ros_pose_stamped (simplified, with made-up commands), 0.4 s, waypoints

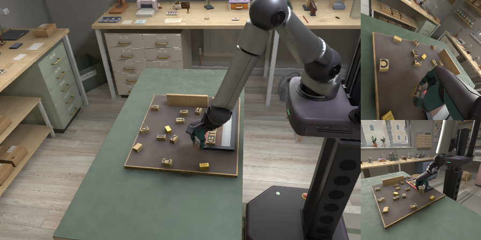R 485 122 79, -1 1 -100, 70 -72 -1, 18, tips 15 23 124, 15 69 125, 6 43 65, -9 41 58, -21 40 53. Base. Camera 336 1000 901, 18 -77 -62, -98 -18 -7
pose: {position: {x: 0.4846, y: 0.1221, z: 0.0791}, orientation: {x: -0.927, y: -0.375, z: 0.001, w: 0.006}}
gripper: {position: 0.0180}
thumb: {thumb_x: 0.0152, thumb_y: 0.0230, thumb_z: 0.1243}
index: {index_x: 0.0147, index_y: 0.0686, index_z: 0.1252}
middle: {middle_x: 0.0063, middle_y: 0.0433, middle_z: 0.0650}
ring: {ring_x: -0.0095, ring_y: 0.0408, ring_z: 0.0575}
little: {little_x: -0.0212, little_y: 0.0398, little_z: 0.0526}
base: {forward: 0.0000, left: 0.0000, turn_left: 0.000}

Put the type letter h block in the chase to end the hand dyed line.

pose: {position: {x: 0.4715, y: 0.0446, z: 0.0840}, orientation: {x: -0.874, y: -0.485, z: 0.012, w: 0.022}}
gripper: {position: 0.0033}
thumb: {thumb_x: 0.0152, thumb_y: 0.0370, thumb_z: 0.1213}
index: {index_x: 0.0166, index_y: 0.0552, index_z: 0.1219}
middle: {middle_x: 0.0063, middle_y: 0.0443, middle_z: 0.0625}
ring: {ring_x: -0.0100, ring_y: 0.0414, ring_z: 0.0567}
little: {little_x: -0.0214, little_y: 0.0412, little_z: 0.0511}
base: {forward: -0.0001, left: -0.0001, turn_left: 0.000}
